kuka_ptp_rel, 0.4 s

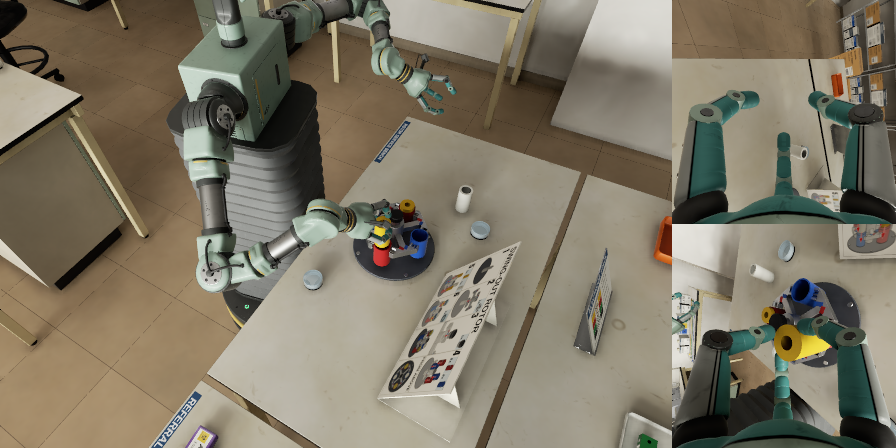R joints 22 50 -15 121 -127 80 -39, 484 -206 218, 45 64 -63, -36 -51 -78, 34, tips 0 -20 143, 25 11 145, -26 11 145. L joints 81 64 -101 130 44 -90 -59, 545 338 229, 80 18 -58, 56 13 82, 64, tips 0 40 147, 35 -20 147, -34 -20 147. Torso joints 443. Base. Camera 644 -963 1159, -23 59 -78, 95 31 -4

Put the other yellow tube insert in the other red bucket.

R: PTP_REL {A1 -0.38, A2 -0.40, A3 -0.65, A4 -0.50, A5 -0.29, A6 -0.67, A7 -0.42}
R: GRIP(19.5)
L: PTP_REL {A1 -0.01, A2 0.02, A3 -0.01, A4 -0.06, A5 -0.04, A6 0.11, A7 -0.05}
L: GRIP(63.7)
